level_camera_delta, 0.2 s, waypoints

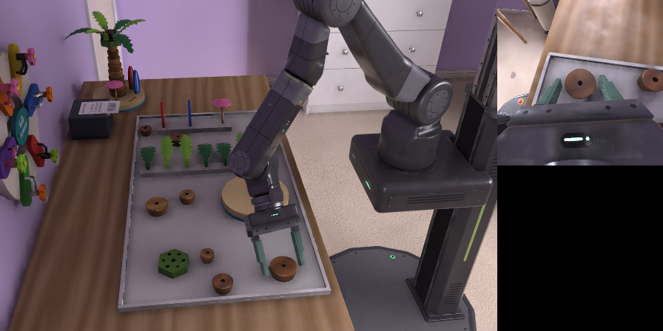R 88 809 795, 25 72 -65, -93 0 -36, 73. Base. Camera 838, 1 57 82, 100 -2 0

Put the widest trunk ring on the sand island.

R500500500500500500460 B500500500
